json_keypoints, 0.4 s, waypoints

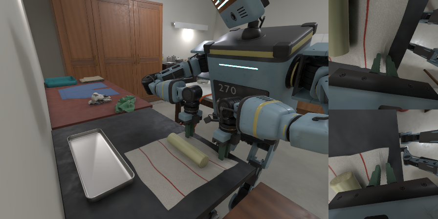R 285 -104 13, 0 1 -100, -100 2 0, 15. L 288 92 13, -1 0 -100, -100 0 1, 15. Base. Camera 794 376 422, -55 -75 -38, -81 59 1
{"right": {"points": [284.8, -105.5, 133.2, 302.3, -104.0, 13.2, 266.9, -103.4, 13.2]}, "left": {"points": [288.6, 91.6, 133.1, 270.2, 91.7, 13.2, 305.5, 91.6, 13.0]}, "base": [0.0, 0.0, 0.000]}

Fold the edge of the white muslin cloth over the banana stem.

{"right": {"points": [291.2, -106.0, 130.1, 304.1, -105.0, 10.1, 277.3, -104.5, 10.2]}, "left": {"points": [295.5, 91.9, 130.1, 280.3, 92.5, 10.4, 306.7, 92.4, 9.9]}, "base": [0.1, -0.1, 0.000]}
